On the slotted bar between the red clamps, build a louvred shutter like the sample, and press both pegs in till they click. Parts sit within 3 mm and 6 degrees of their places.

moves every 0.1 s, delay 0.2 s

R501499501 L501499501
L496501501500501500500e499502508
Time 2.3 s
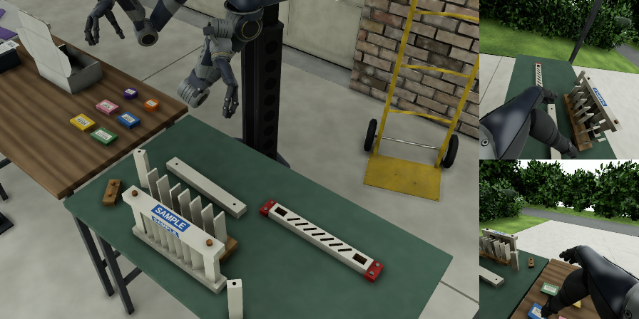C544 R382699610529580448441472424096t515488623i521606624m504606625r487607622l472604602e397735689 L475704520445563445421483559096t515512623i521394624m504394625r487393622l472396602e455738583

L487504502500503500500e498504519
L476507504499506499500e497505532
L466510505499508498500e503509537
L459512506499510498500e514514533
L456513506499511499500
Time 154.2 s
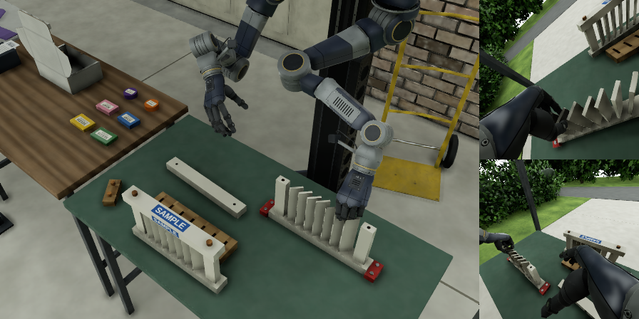C544 R495707506561576478466500406096t515488623i521606624m504606625r487607622l472604602e491720597 L565742443500600500553500585005t515468624i516440626m506456574r490460566l479461560e536679524

Lt500502501i500499500
Lt500510500i500491499
Lt500511500i500489500
Li499490500
hold
hold
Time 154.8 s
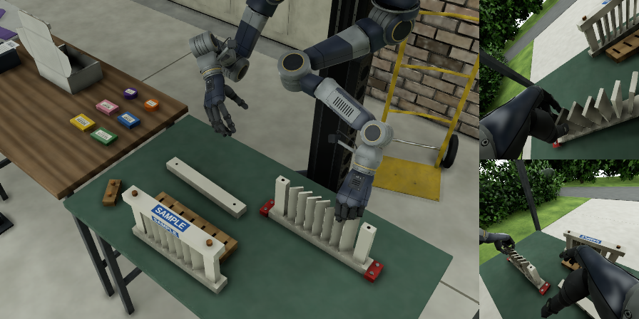C544 R495707506561576478466500406096t515488623i521606624m504606625r487607622l472604602e491720597 L565742443500600500553500585013t515473625i516434625m506457574r490460566l479461560e536679524

hold
L500494501
L500486501e497491499
L500480501e496488499
L500477501e496488500
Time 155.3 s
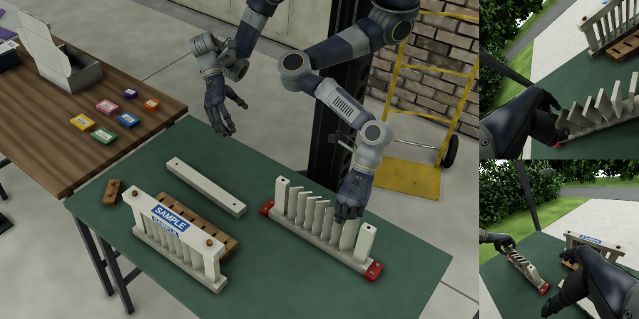C544 R495707505561576478466500406096t515488623i521606624m504606625r487607622l472604602e491720597 L565741443500600500553500585023t515480624i515427626m506457574r490460566l479461560e536679524

L495479506e495489506
L487484512e493489515
L481491517e492493525
L477499520e493496530
L481509517
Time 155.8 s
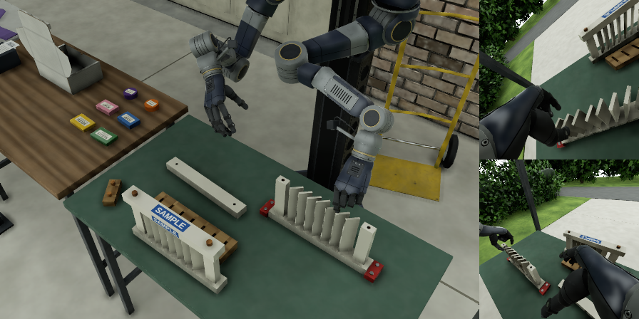C544 R495707505561576478466500406096t515488623i521606624m504606625r487607622l472604602e491720597 L562731446500600500553500585023t515480624i515427626m506457574r490460566l479461560e533673527

L488517511
L495520505
L499518502
L501515501
L501513501
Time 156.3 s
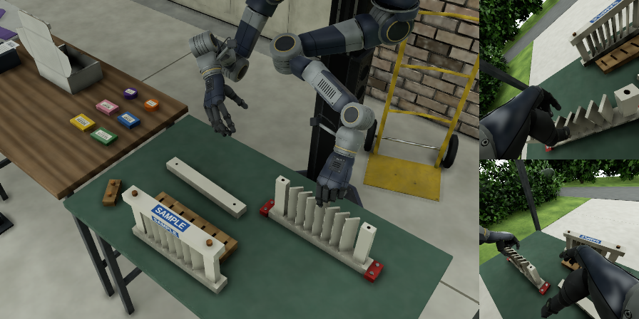C544 R495707506561576478466500406096t515488623i521606624m504606625r487607622l472604602e491720597 L553735453500600500553500585023t515480624i515427626m506457574r490460566l479461560e532675538

L501508501
L501503500
hold
hold
L501499501
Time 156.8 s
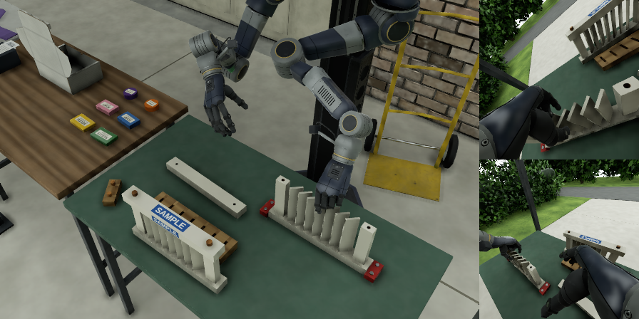C544 R495707506561576478466500406096t515488623i521606624m504606625r487607622l472604602e491720597 L553742453500600500553500585023t515480624i515427626m506457574r490460566l479461560e533678538

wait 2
Lt500498500i500502500
Lt500490500i500511500
Lt500494499i501507499m500500499r500500499
Lt499500500i500502500m499500500
Lt500497500i500504500
Lt500498500i500503500
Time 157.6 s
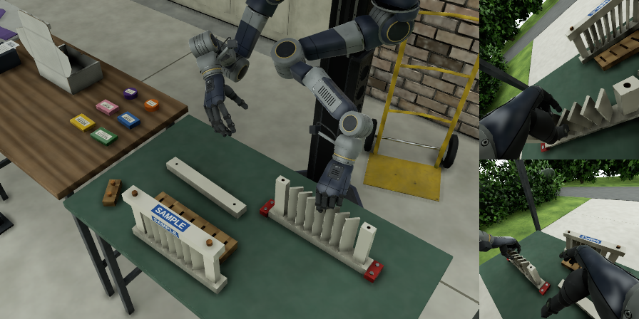C544 R495707506561576478466500406096t515488623i521606624m504606625r487607622l472604602e491720597 L553742453500600500553500585013t515473624i515434626m506457574r490460566l479461560e533678538

Lt500496500i500505500
Lt500496500m501500500
Lt501492498i501509497l500500499
Lt500501500i500501500l501500500
Lt500495499i501506499
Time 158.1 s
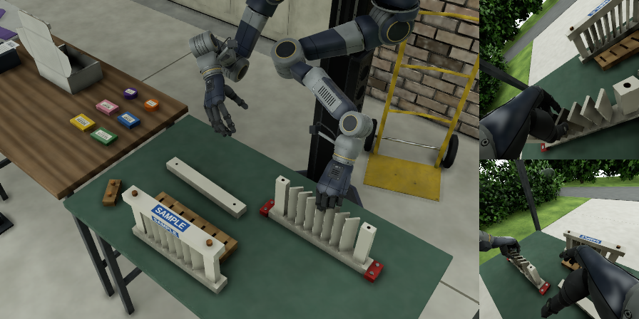C544 R495707506561576478466500406096t515488623i521606624m504606625r487607622l472604602e491720597 L553742453500600500553500585009t515471624i516437626m506457574r490460566l479461560e533678538

Lt501486496i502514495m500500497r500499498l500499498
Lt502477492i504522490r500500497l500500497
Lt501482494i503517493m500500497
Lt500489496i502511496m500500497r500500497l501499498
Lt499495498i501506498m500500497r500500497l501499498
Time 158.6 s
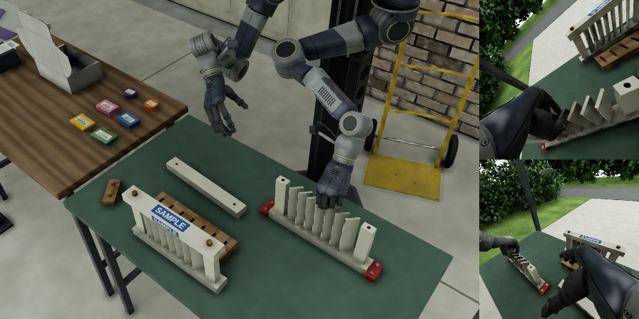C544 R495707506561576478466500406096t515488623i521606624m504606625r487607622l472604602e491720597 L553742453500600500553500585000t516465623i516444624m507456572r490459564l479460558e533678538

Lt498499499i500503499m500500497l501499498
L500499499t498500500i500501500m500500497r500500497l500500498
Lt498500500m500500497r500499498l500500498e499496497
L501500499t498500500i500499500m500500499l500500499
Lt498501500m500500501r500499501l500500501
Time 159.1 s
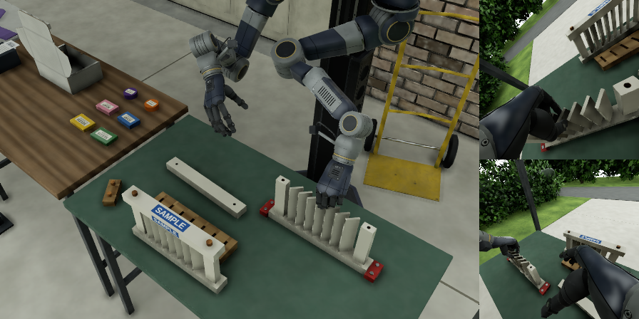C544 R495707506561576478466500406096t515488623i521606624m504606625r487607622l472604602e491720597 L553742452500600500553500585002t516466623i516443624m507456568r490460560l479460554e533678538

Li500499500m500500503r500500503l500500502
L501499500l500501503
Lt499498500i500502500m499500502
Lt500496499i500504499m499500500l501500500
Lm500500498r499499498l500499498
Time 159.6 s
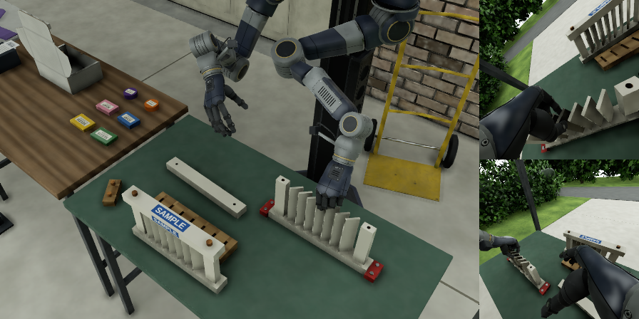C544 R495707506561576478466500406096t515488623i521606624m504606625r487607622l472604602e491720597 L553742452500600500553500585004t515468624i516442625m507456569r490459561l479460555e533677537

Rt500505501i500495501m500494500r500494500l500496502 Lt500498500i500502500m500500499r500500499l500499499
Rt500512501i500488501m500488500r500488500l500491505 Lt500501500i500499500l500500501
Ri500487501m500488500r500488500l500492504 Lt500502500i500498500m500500501r500501501
Rt500513500i500488500m500488500r500488500l500494503 Lt500503500i500497500r500500501
Rt500505500i500498500m500498500r500494500l501495502 Lt500504500i500496500m500500501l500501500
Rt500506501i500497500m500498500r500494500l501493502 Lt500506500i500493500m500500501r500500501l500501500
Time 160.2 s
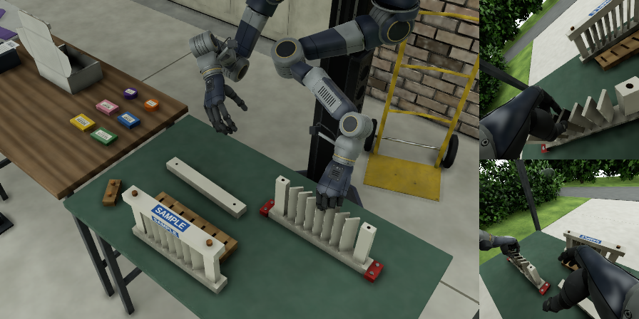C544 R495707506561576478466500406082t515498624i521594626m504596625r488596622l472597606e491720597 L553742452500600500553500585004t515468624i516442625m506456569r490459561l479460556e533677537

Rt500505500i500496500m500495500r500496500l500498501 Lt500509500i499488500m500500502r500500502l500500501
Ri500496500m500495500r500496500l500496501 Lm500501503l500500502
Ri500496500m500495500 Lt500505501m500501503r500500502
Rt500502500m500499500 Lt500503501i500497501m500500502r500500502l500500502
R500502501t499500500i500500499m500499500 L501497501i500499500m500499502l501500501
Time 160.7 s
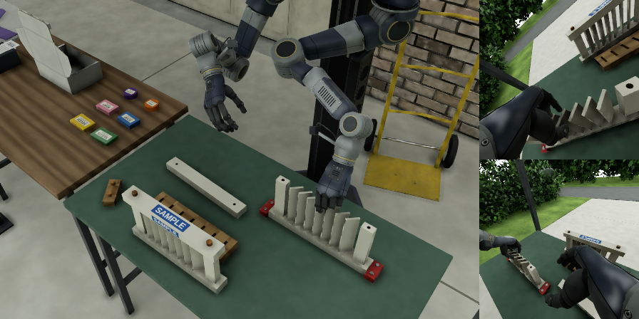C544 R495707506561576478466500406065t515508625i521587626m504588625r488587622l472591608e491720597 L553742452500600500553500585019t515477624i515430625m506456571r490459563l478461557e533677537

R497509501501502502500t500499500i500499500m500499500 L501491501i500499500r500500502l501500501
R492518501502504503500t500499500 L501484501
R488527501503505505500m500499500 L502482500
R484535502503507506500 L505482499501500501500
R482540502504508507500 L511482498503500504500e500489480
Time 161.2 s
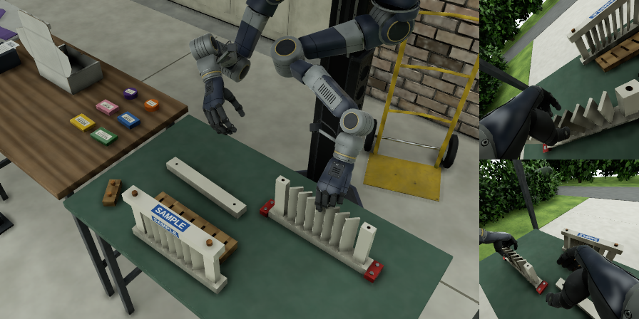C544 R493711506558578478463501407062t515508624i521585625m504586625r488586622l473588609e492721598 L553738452500600500553500585024t515480625i515427625m506456574r490459566l479461559e532676538

R482542501504508507500i500501500 L520483497506500506500e502486467
R481542500504508508500 L531482495508501509500e509486450
R481543501505508508500 L540484496510501511500e517489440
R482543501505508508500 L547492499510500513500e525494437
R482543501504508508500 L549501501509499514500e536502437
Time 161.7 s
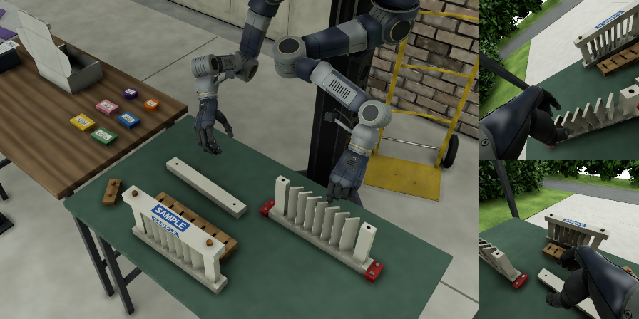C544 R482733506545586476450502413062t515508624i521585626m504586625r488586622l473588609e500725604 L561728451491599508553498584024t515480625i515427625m506456574r490459566l479461559e533670524

R481542501504509508500 L548512499509499514500e543507441
R482541501504508507500 L546521496508499515500
R484537501504507506500 L542527493508498515500
R486531501503506506500 L538530491507497515500
R489522501502505505500 L532529490506497513500
